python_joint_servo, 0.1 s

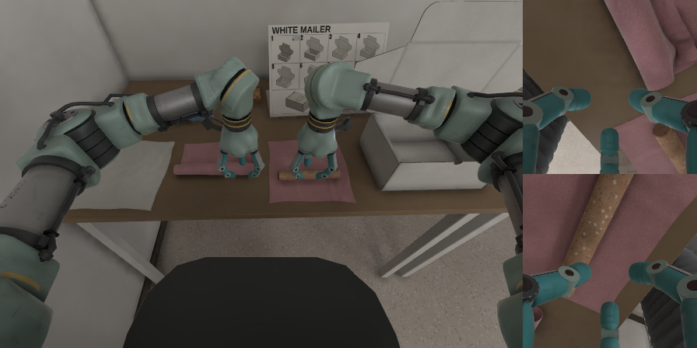R joints 86 31 -87 101 123 -112 -74, 498 -126 79, 0 1 -100, -100 0 0, 39, tips 0 -28 146, 24 14 147, -24 14 147. L joints 80 19 -77 95 -143 125 31, 499 52 81, 0 0 -100, 100 1 0, 40, tips 0 28 146, 24 -14 147, -24 -14 146. Torso joints 308. Base. Head 0 50. Camera 104 0 538, 64 0 -77, 0 -100 0
right.servo_j([1.501, 0.537, -1.512, 1.760, 2.147, -1.948, -1.290])
right.gripper.move(0.039)
right.move_thumb(0.000, -0.028, 0.146)
right.move_index(0.024, 0.014, 0.147)
right.move_middle(-0.024, 0.014, 0.147)
left.servo_j([1.390, 0.330, -1.343, 1.662, -2.504, 2.183, 0.536])
left.gripper.move(0.040)
left.move_thumb(0.000, 0.028, 0.146)
left.move_index(0.024, -0.014, 0.147)
left.move_middle(-0.024, -0.014, 0.146)
torso.move(0.308)
base.move(0.000, 0.000, 0.000)
head.move(0.001, 0.873)

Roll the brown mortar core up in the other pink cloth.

right.servo_j([1.482, 0.686, -1.503, 1.865, 2.146, -1.950, -1.333])
right.gripper.move(0.040)
right.move_thumb(0.000, -0.027, 0.146)
left.servo_j([1.389, 0.210, -1.369, 1.643, -2.505, 2.169, 0.646])
left.move_thumb(0.000, 0.027, 0.146)
left.move_index(0.024, -0.014, 0.146)
